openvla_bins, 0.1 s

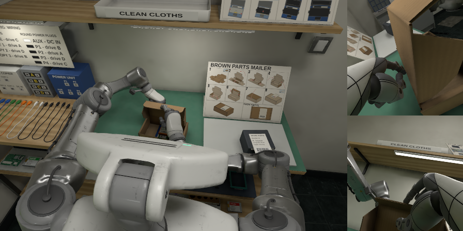R -53 -4 914, -41 -25 88, 13 -97 -22, 17, tips 15 31 134, 17 82 135, 7 46 75, -11 44 66. L -91 0 1106, -7 82 57, -97 -18 14, 0, tips 27 -85 102, 31 -118 131, 5 -43 71, -10 -41 63. Base. Camera 1661, 0 -72 -70

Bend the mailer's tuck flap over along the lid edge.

128 126 127 115 130 131 72 128 128 128 128 129 128 128 128 129 128 128 128 128 128 128 128 128 128 0 128 128 128 128 128 128 128 128 128 128 128 128 128 128 128
